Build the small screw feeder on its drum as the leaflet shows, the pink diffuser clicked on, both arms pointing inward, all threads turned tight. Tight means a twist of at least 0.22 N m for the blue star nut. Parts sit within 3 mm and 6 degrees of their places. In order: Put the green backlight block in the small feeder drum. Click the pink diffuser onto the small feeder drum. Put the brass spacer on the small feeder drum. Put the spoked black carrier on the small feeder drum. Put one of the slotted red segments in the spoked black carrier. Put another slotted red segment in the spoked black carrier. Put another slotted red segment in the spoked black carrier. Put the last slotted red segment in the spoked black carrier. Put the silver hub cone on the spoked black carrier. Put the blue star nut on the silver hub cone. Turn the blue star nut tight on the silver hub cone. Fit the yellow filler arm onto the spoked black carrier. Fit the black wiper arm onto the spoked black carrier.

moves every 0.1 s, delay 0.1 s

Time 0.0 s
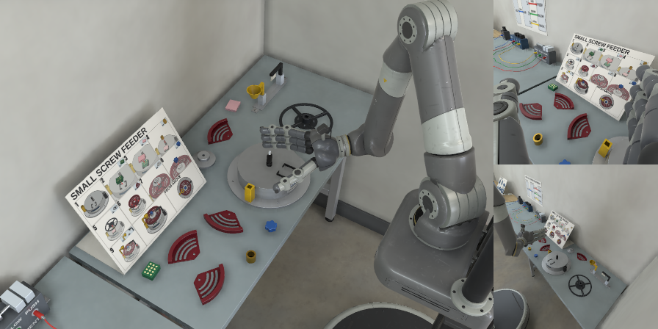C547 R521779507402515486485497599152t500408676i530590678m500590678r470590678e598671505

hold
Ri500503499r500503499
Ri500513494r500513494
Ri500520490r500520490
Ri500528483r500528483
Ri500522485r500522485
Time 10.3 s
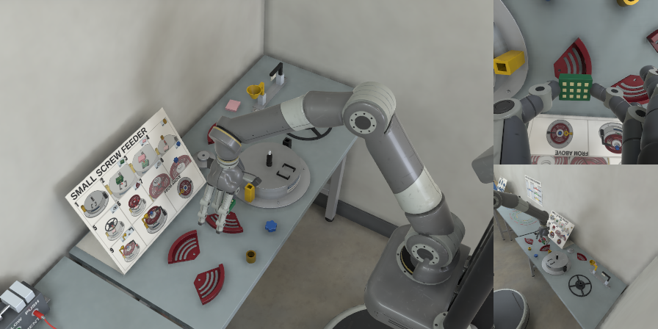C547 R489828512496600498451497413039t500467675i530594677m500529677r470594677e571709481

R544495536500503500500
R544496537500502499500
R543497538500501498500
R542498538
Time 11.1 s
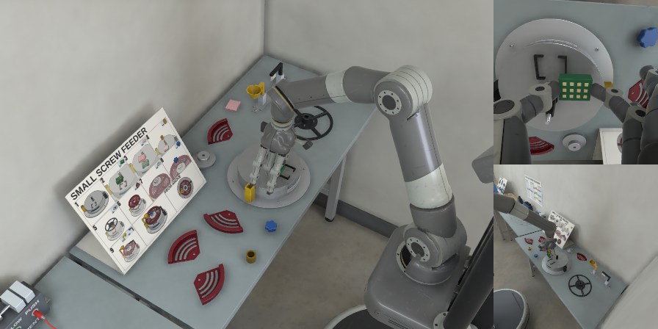C547 R526825544497600498447496415039t500467675i530594677m500529677r470594677e589704489

R510505509
R503501503
hold
hold
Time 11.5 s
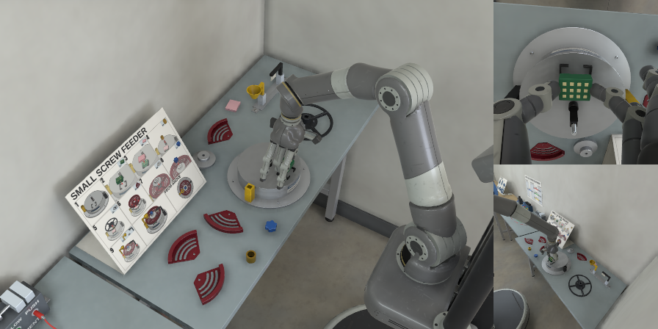C547 R534828551498600497448497415039t500467675i530594677m500529677r470594677e590705491

R500504499
R501508498501500501500
R501509499
R501508499
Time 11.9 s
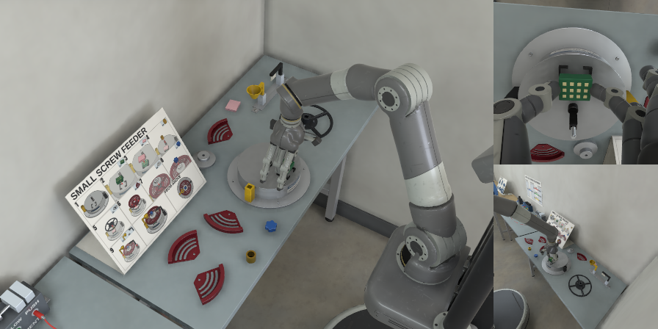C547 R534829551498600498448497415039t500467675i530594677m500529677r470594677e590705492

R501506499
R501504499
R501502501
R500501502
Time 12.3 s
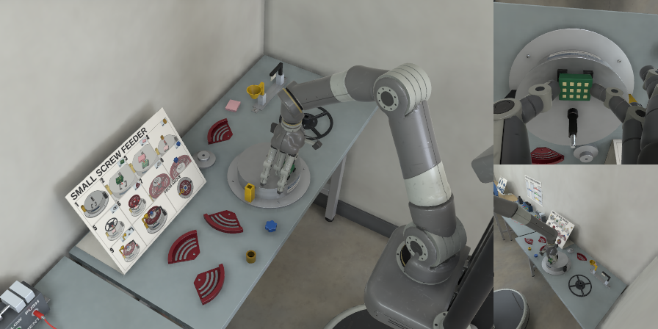C547 R534833551497600498448497415039t500467675i530594677m500529677r470594677e589705492

R498500501
R498500501
R499500500
R499501499
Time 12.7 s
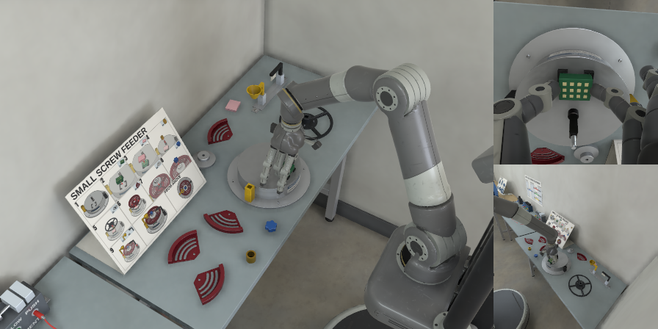C547 R534833551497600498448497415039t500467675i530594677m500529677r470594677e589706493

R500501499
R501500499
R501500500
R500501501
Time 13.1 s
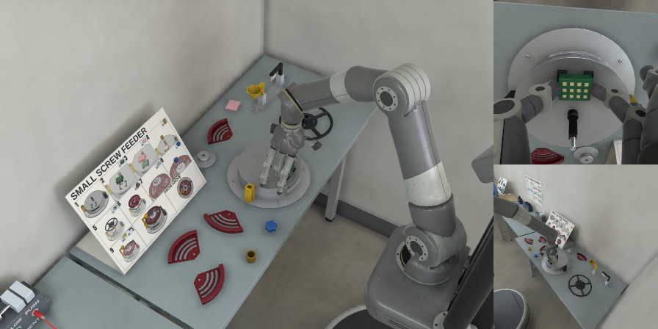C547 R534833551497600498448497415039t500467675i530594677m500529677r470594677e589706493

R500503501
R500504500
hold
hold
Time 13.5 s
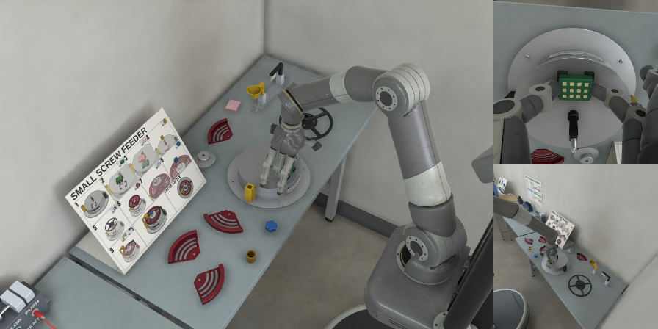C547 R534834551497600498448497415039t500467675i530594677m500529677r470594677e589706493

R500500500
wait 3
Rt500521493m500468488
R500501500t500509498m500486496
R500502500t500499500m500500501
Rt500498500m500502500
